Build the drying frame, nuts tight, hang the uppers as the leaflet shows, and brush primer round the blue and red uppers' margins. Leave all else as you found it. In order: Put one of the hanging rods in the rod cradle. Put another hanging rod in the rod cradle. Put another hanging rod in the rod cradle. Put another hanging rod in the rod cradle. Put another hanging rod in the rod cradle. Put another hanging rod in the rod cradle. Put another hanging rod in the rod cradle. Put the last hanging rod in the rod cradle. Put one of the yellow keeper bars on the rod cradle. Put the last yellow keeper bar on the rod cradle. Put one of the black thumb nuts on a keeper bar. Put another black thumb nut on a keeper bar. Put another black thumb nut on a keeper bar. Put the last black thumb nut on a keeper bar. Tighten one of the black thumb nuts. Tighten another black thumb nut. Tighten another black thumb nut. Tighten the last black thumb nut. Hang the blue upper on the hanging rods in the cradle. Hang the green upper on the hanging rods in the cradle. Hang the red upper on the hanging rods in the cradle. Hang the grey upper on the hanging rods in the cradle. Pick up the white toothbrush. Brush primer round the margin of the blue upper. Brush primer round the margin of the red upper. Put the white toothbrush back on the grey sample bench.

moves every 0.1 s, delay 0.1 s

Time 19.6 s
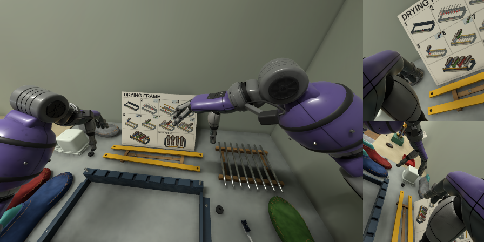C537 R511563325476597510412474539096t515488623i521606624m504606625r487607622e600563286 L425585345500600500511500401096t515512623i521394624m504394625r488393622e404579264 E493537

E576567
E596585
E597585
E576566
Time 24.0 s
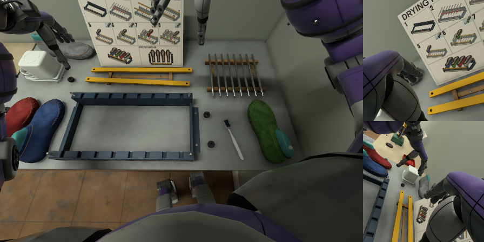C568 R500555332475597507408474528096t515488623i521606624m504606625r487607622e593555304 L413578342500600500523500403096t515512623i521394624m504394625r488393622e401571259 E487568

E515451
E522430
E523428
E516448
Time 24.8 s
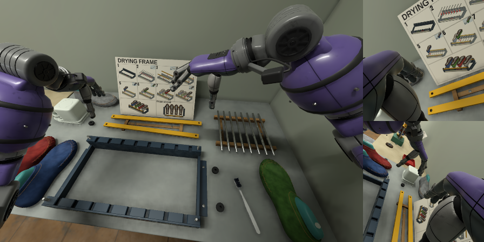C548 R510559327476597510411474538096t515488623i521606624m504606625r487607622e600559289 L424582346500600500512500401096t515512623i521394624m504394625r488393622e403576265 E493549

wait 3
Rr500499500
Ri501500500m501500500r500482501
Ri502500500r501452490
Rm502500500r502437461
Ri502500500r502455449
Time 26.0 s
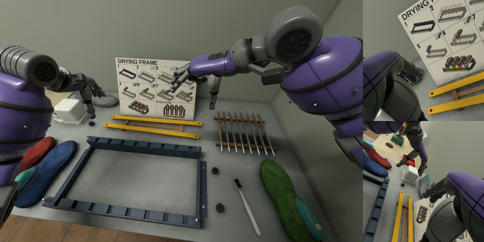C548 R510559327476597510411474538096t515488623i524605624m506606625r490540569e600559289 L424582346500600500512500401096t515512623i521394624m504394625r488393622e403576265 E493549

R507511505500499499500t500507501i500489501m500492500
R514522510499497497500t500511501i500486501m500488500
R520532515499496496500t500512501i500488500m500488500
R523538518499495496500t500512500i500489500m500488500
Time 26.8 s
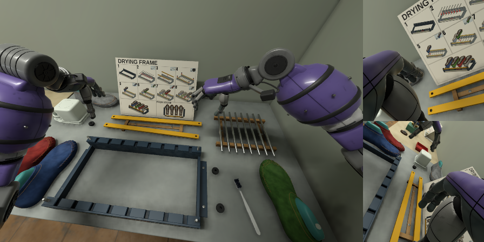C548 R525583338484599505406483528055t515511624i524579626m506582625r490540566e604564282 L424582346500600500512500401096t515512623i521394624m504394625r488393622e403576265 E493549

R526541520499495495500t500510500i500487500m500488500
R525541519499495495500t500510500i500494500m500488500
R525541519499495495500t500510500i500494500m500495500
R525541520499495494500t500503500m500495500
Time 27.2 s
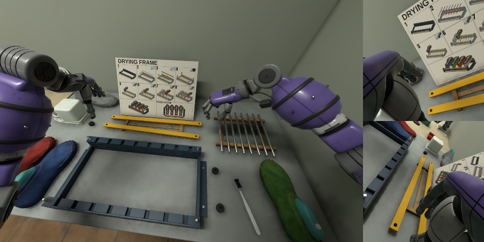C548 R536601347490599502403490521029t515523625i524567626m506568625r490540566e602567281 L424582346500600500512500401096t515512623i521394624m504394625r488393622e403576265 E493549

R524540519499495494500t500504500
R524539519500495495500t500502499i500498499m500497499
R522535517500495496500t500508498i499496499m500496499r500500498
R517528514500497496500t500501500i500500499m500499500r500499500
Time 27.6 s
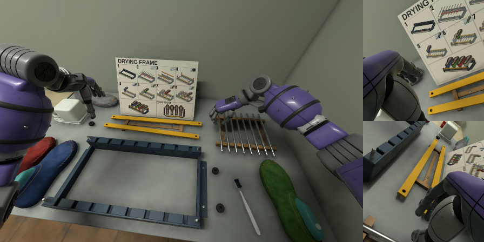C548 R547618354497600500401497514020t515528624i524563625m506564625r490540566e597570285 L424582346500600500512500401096t515512623i521394624m504394625r488393622e403576264 E493549

R510516508500498497500t500504500i500499500m500498500r500500499
R504505502t500498501i500503501m500502501r500500501
hold
R500500500
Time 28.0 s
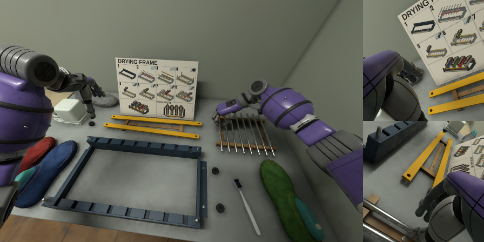C548 R551624357500600500401500511017t515531624i524563625m506563625r490540565e593571288 L424582346500600500512500401096t515512623i521394624m504394625r488393622e403576265 E493549

R499501500
R499510500
R499519500
R500521500
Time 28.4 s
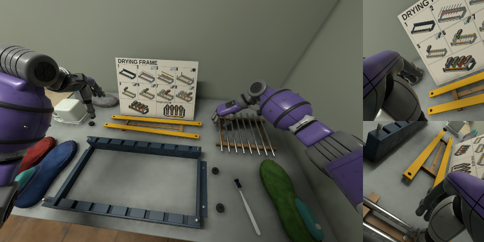C548 R550627357500600500401500511020t515530624i523564626m506564626r490540566e592572288 L424582346500600500512500401096t515512623i521394624m504394625r488393622e403576265 E493549

R500516500500501500500
R500509500
hold
hold
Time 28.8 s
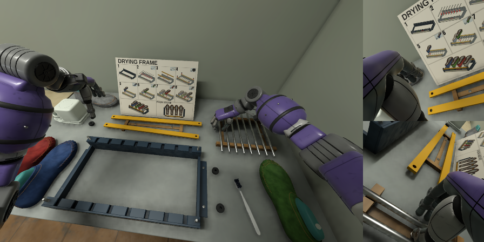C548 R550633357500600500401500512020t515530624i523564626m506564626r490540566e590574288 L424582346500600500512500401096t515512623i521394624m504394625r488393622e403576265 E493549

hold
Rt500505500i500494500m500494500
hold
Rt500505500i500493499m500494499
Rt500504500i500493499m500494499
Rt500504500i500494500m500495500
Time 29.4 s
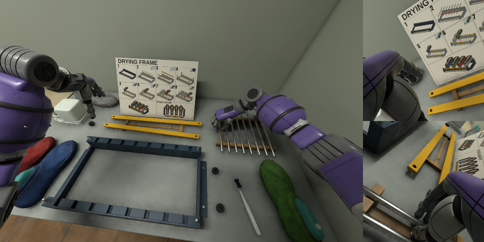C548 R550633357500600500401500512010t515534624i523559626m506559626r490540566e590574287 L424582346500600500512500401096t515512623i521394624m504394625r488393622e403576265 E493549

Rt500499500i500501500m500495500
Rt500506498i500499499m500499499
Rt501512496i499497498m500498497r500500497
Rt501517494i499494497m500496496
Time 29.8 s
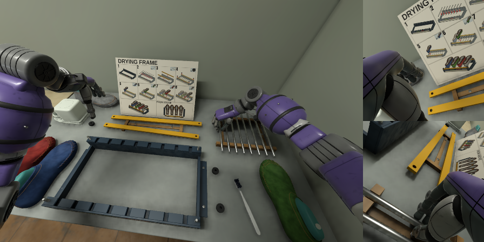C548 R550632357500600500401500512008t515533625i524556625m506555626r490540566e590574288 L424582346500600500512500401096t515512623i521394624m504394625r488393622e403576265 E493549

Rt501515495r500500497
Ri499493498m500493498r500500497
Rt501513496
R499493500m499493497r500500497
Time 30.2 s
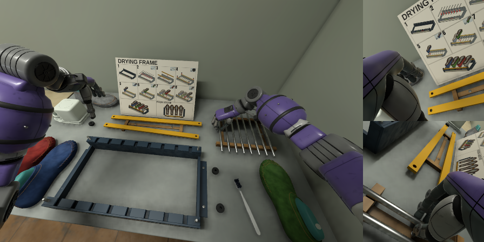C548 R550633357500600500401500512005t515536624i524556625m507557625r490540562e590574287 L424582346500600500512500401096t515512623i521394624m504394625r488393622e403576265 E493549

R499480499500499501500r500501497
R494469494500498503500
R483466484500495507500r500501497e514494493
R472469475500493511500e513498489
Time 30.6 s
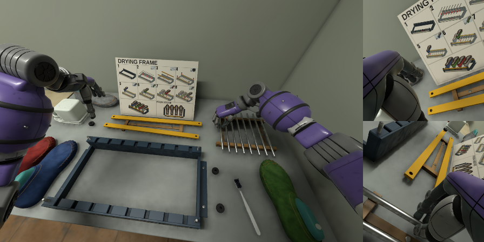C548 R549625356498600500401498511005t515536624i524556625m506556625r490541559e593572287 L424582346500600500512500401096t515512623i521394624m504394625r488393622e403576264 E493549

R467475470500492513500e509504488
R462479469499492513500t502514495r500501499e504508489
R458485471499493512500e500511492
R454489474499495510500t501507498i499496499r500502499e495512494
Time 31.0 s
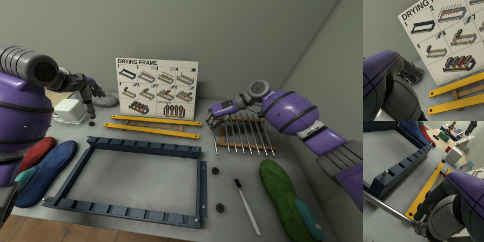C548 R535614344482598499402482500000t516543622i523552624m506552623r490542556e597573282 L424582346500600500512500401096t515512623i521394624m504394625r488393622e403576265 E493549

R452493477499498508500m500498500e490513497
R450496480500500506500t499496503i500498501m501500503r500498510e486513499
R448500482500501505500t499498502e482514502
R448501484499502504500t500500501m500499501
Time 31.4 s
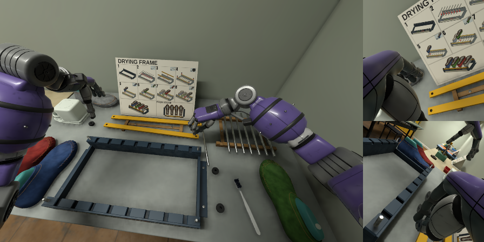C548 R514610334470595498405470496000t515543623i523552625m506552624r490543557e593579281 L424582346500600500512500401096t515512623i521394624m504394625r488393622e403576265 E493549

R447502484499502503500t500503499i500497499
R457501487500502502500t501508497i499495498m499496498r500500498
R479500494t500504499i499497499m500498499r500500497
hold
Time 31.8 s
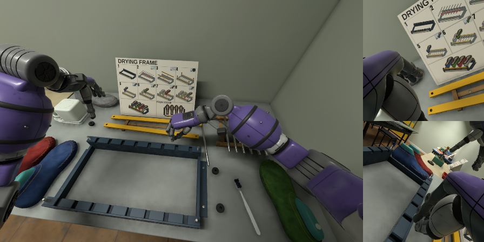C548 R493611328466594498406466499000t515542624i524551625m506551625r490541565e584584282 L424582346500600500512500401096t515512623i521394624m504394625r488393622e403576265 E493549

Rr500500497
R500500500r500501498
Rt500502499i500499500
Rt500492502i502512503m499495495
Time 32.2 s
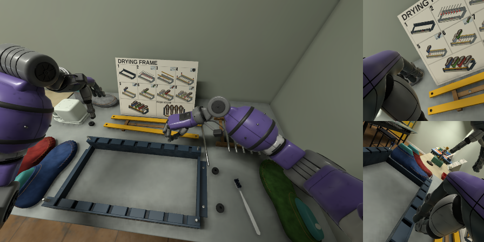C548 R491611328466594498406466499000t515542624i523551626m506551625r490541562e583584282 L424582346500600500512500401096t515512623i521394624m504394625r488393622e403576265 E493549

Rt500476504i500530504m499487477r500499501
Rt499462502i495544500m500489460r500499503
Rt500458498i490543495m501498458r500499504
Rt501467495i492525495m501504475r500500504
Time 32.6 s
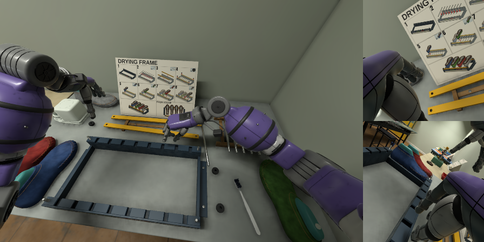C548 R491611328466594498406466499022t515521628i524578629m505538602r490541562e583585282 L424582346500600500512500401096t515512623i521394624m504394625r488393622e403576265 E493549

Rt500480496i495513496
Rm500502497r500500501
Rm500502497
Rt500499500
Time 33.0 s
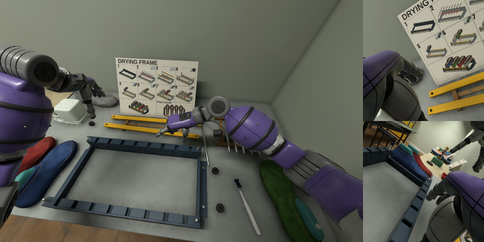C548 R491611328466594498406466499071t515488623i515605624m506543576r490540566e583585282 L424582346500600500512500401096t515512623i521394624m504394625r488393622e403576265 E493549

hold
hold
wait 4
R511506504500500497500t500506502i500490502
R523513509500500493500t500512502i500485502
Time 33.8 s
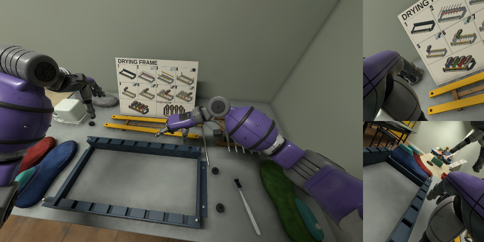C548 R492611328466594498406466499072t515488623i515605624m506544574r490540566e583585282 L424582346500600500512500401096t515512623i521394624m504394625r488393622e403576265 E493549

R533518512501500491500t500513501i500484497
R538521514501500490500t500511499i500488492
R540523515501499489500t500507496i500489485
R540523515501499489500t500508491i501489486
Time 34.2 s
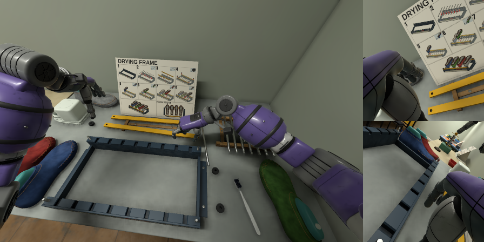C548 R507619333479598499402479498047t515503624i515585620m506544574r490540566e588582282 L424582346500600500512500401096t515512623i521394624m504394625r488393622e403576265 E493549

R539522515501500489500t501512483i501490490
R538522514500500489500i502490496
R534519513500500490500t501511490i501491499
R527515510501500493500t501510497i501495500
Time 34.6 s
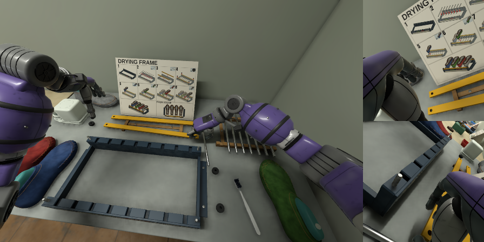C548 R524629339495600499400495498027t516515608i517572608m506544574r490540566e591579283 L424582346500600500512500401096t515512623i521394624m504394625r488393622e403576265 E493549

R515508505501500496500t501511499i500495500
Rt501510500i500496500
R500500500t499497499i500498499
Rt500499499i501495498m500500498r500500498
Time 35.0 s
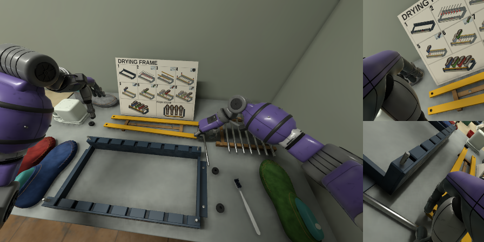C548 R530632341500600500400500498012t517528607i517566608m506544574r490540566e591578283 L424582346500600500512500401096t515512623i521394624m504394625r488393622e403576265 E493549

Rt500499500i500499500m500500501r500499500
Ri500499501m500500501r500500501
Rt501504500r500500501
Rt500501500i500498500
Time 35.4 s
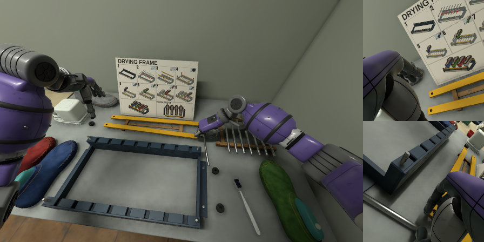C548 R530632341500600500400500498013t517526607i518564608m506544574r490540566e591578283 L424582346500600500512500401096t515512623i521394624m504394625r488393622e403576265 E493549

Ri500499500
Rt500501500
Rt500502500i500501500
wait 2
R500511501
R499521501
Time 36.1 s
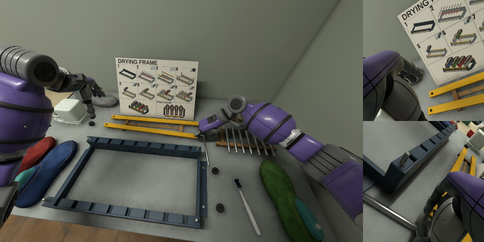C548 R530632341500600500400500498010t517529606i518564608m506544574r490540566e591578283 L424582346500600500512500401096t515512623i521394624m504394625r488393622e403576265 E493549

R499522500
R500516500
R500509500
hold
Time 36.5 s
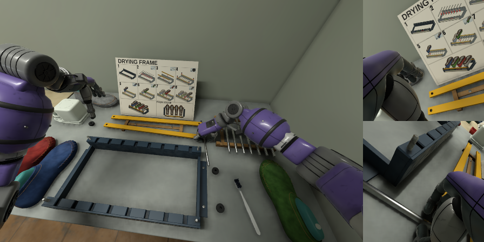C548 R529640341500600500400500498010t517529606i518564608m506544574r490540566e589581282 L424582346500600500512500401096t515512623i521394624m504394625r488393622e403576264 E493549

hold
hold
Rt500501500i500499500
Rt500505500i500495500
R501502500499500499500
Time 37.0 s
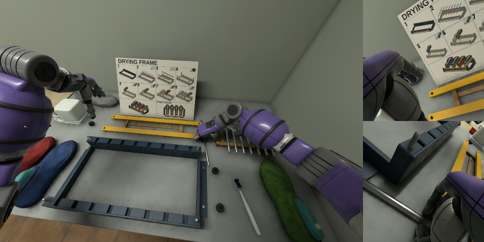C548 R529640342499600501400499498009t517530606i518564608m506544574r490540566e589581282 L424582346500600500512500401096t515512623i521394624m504394625r488393622e403576265 E493549

Ri500495500
Ri501495500
Rt500501500i500495500
Rt501502500i501495500
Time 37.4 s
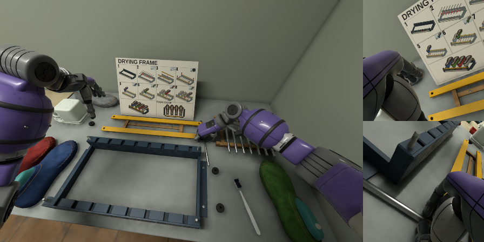C548 R529640342500600500400500498001t517534606i518558608m506544574r490540566e588581283 L424582346500600500512500401096t515512623i521394624m504394625r488393622e403576265 E493549

Rt500498500i500495500
Rt500499499i500499499
R501502499t500502498i500497498m500500498r500500498
Rt501505498m500500497r500500497
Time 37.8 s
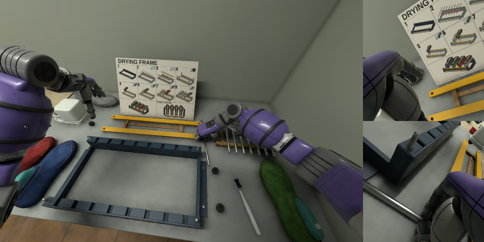C548 R529640342500600500400500498001t517533606i519555608m506544574r490540566e588581283 L424582346500600500512500401096t515512623i521394624m504394625r488393622e403576265 E493549

Ri501497498
Rm500500497r500500497
R502501499500501499500i501496498m500500497r500500497
R503500499500503499500m500500497
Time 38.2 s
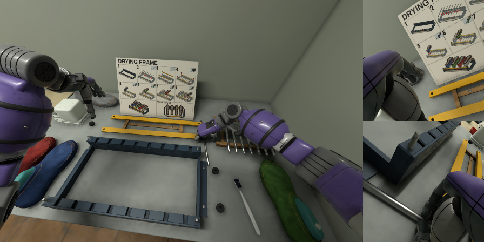C548 R529640342500600500400500498000t518535606i519555608m506544571r490540563e588581283 L424582346500600500512500401096t515512623i521394624m504394625r488393622e403576265 E493549

R505498499499506500500m500500497r500500497
R505496499499507500500
R503491499500505500500m500500497r500501498
R501487500
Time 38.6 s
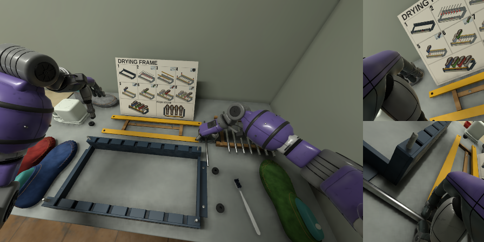C548 R531639341500600499400500506000t518535606i519555608m506544567r490540559e591581281 L424582346500600500512500401096t515512623i521394624m504394625r488393622e403576264 E493549

R500485500
R500485500t500504498m500501498r500501499
R500486500
R500486500
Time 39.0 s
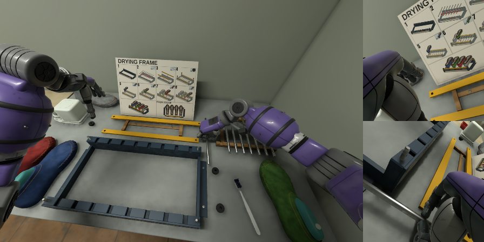C548 R531633341500600500400500506000t518535606i519555608m506545565r490542558e593579280 L424582346500600500512500401096t515512623i521394624m504394625r488393622e403576264 E493549

R500490500
hold
hold
R496489496500497505500e504496500
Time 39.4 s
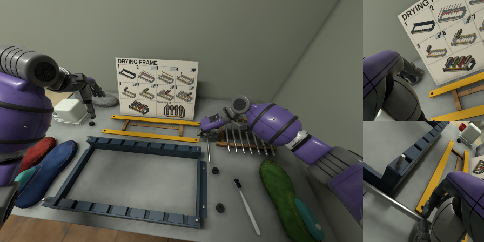C548 R531630341500600500400500506000t518535606i519555608m506545564r490542558e594578281 L424582346500600500512500401096t515512623i521394624m504394625r488393622e403576265 E493549

R491477491500494511500
R486469488499492514500
R480469485499492515500
R468473483499493514500
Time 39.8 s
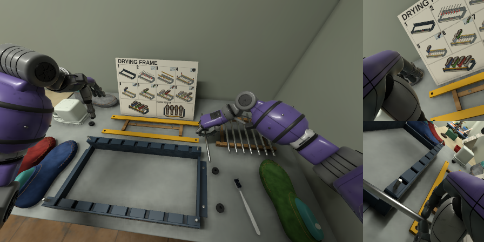C548 R526620337485599499401485498000t518535606i519555608m506545564r490542558e596576280 L424582346500600500512500401096t515512623i521394624m504394625r488393622e403576265 E493549

R457481482499496512500
R450489483499499509500
R448496484499501506500
R448500485499502504500
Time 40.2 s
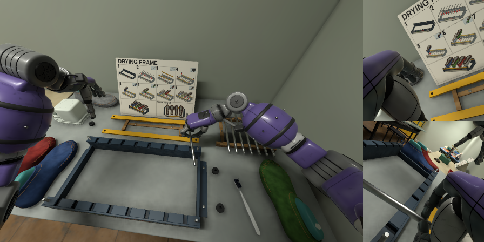C548 R507613330469595497405469493000t518535606i519555608m506545564r490542558e592581280 L424582346500600500512500401096t515512623i521394624m504394625r488393622e403576265 E493549

R447501486499503503500
R448502486500503503500e474511506
R446502485500503503500
R446502485500503503500
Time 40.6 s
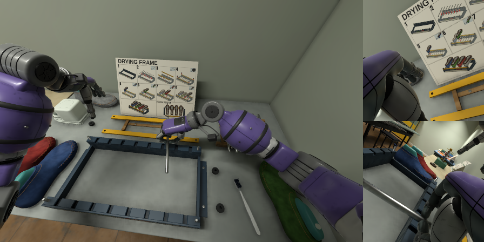C548 R484614324465594497406465497000t518535606i519555608m506545564r490542558e581586282 L424582346500600500512500401096t515512623i521394624m504394625r488393622e403576265 E493549

R446502486500503503500
R448502487499504502500
R448502486499504502500
R447502485500503503500
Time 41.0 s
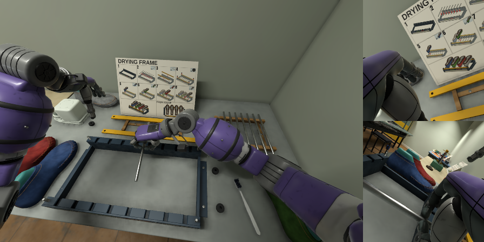C548 R461615318462592497408462502000t518535606i519555608m506545564r490542558e566591284 L424582346500600500512500401096t515512623i521394624m504394625r488393622e403576265 E493549

R447502485500503503500
R447502486500503503500
R447502486500503503500
R447502486500503503500
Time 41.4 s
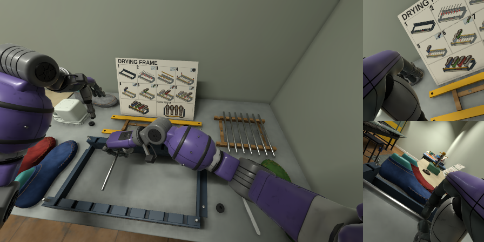C548 R438616312458591498409458506000t518535606i519555608m506545564r490542558e548594283 L424582346500600500512500401096t515512623i521394624m504394625r488393622e403576265 E493549

R447502485499503502500e460493500
R448503485499503502500e464485508
R449504487500503503500e464481509
R458508489500503502500e469482507
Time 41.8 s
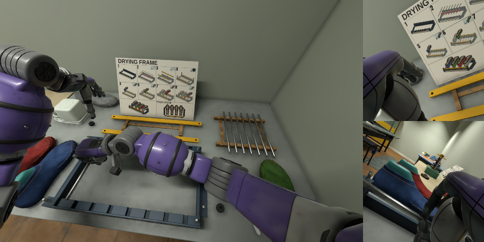C548 R414617305455589499411455510000t518535606i519555608m506545564r490542558e530591283 L424582346500600500512500401096t515512623i521394624m504394625r488393622e403576265 E493549

R472512493500502501500e478486505
R487509497e489492502
R497503500500501501500e497497500
Re501499500
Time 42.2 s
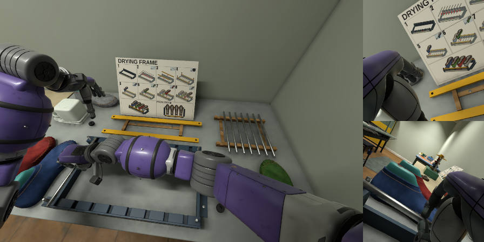C548 R404620303453588500412454513000t518535606i519555608m506545564r490542558e520585285 L424582346500600500512500401096t515512623i521394624m504394625r488393622e403576265 E493549

hold
R501502501
R501508501501500499500e501498503
R502513502502500499500e501496506
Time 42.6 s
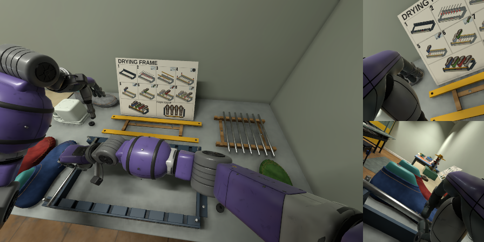C548 R404621303453588500413453513000t518535606i519555608m506545564r490542558e520585285 L424582346500600500512500401096t515512623i521394624m504394625r488393622e403576264 E493549

R502511505e501493508
R501505507501500500500e500492508
R501504505503500500500e500495504
R501506501505500499500
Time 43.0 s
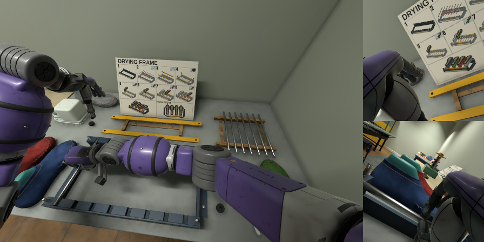C548 R404625305453588502412453512000t518534606i519555608m506545564r490542558e520582288 L424582346500600500512500401096t515512623i521394624m504394625r488393622e403576265 E493549

R500504501504500500500
R500502501
hold
hold
Rt500502500i500498499
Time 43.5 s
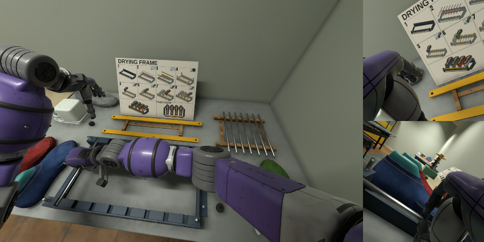C548 R404626305453588506412453510000t518535606i519555608m506545564r490542558e520583287 L424582346500600500512500401096t515512623i521394624m504394625r488393622e403576265 E493549

Rt500500501i500499500
Rt500499500i500501500
Rt500498500i500502500
Rt500497500i500503500
Rt500496500i500503500
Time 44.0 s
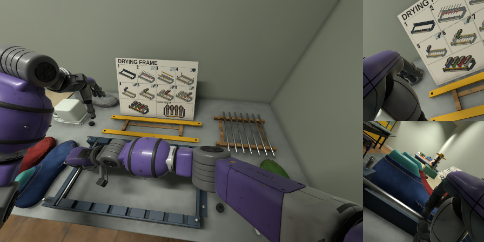C548 R404626305453588506412453510002t518534606i519556608m506545564r490542558e520583287 L424582346500600500512500401096t515512623i521394624m504394625r488393622e403576265 E493549

Rt500494500i499509499m500499504r500499503
Rt500497500i499507499m500499507r500499505
Rm500499507r500499506
Rt499501500m500500506r500499505
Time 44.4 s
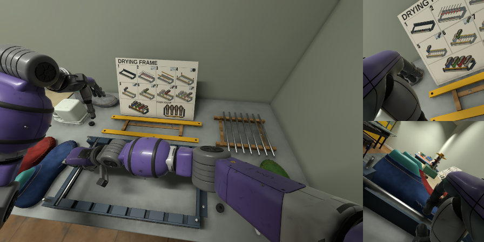C548 R404627305454588506412453510010t518529606i518564608m506544568r490541560e520583287 L424582346500600500512500401096t515512623i521394624m504394625r488393622e403576265 E493549

hold
hold
R500495500m500500501r500500501e501497504
R500486500e503494508
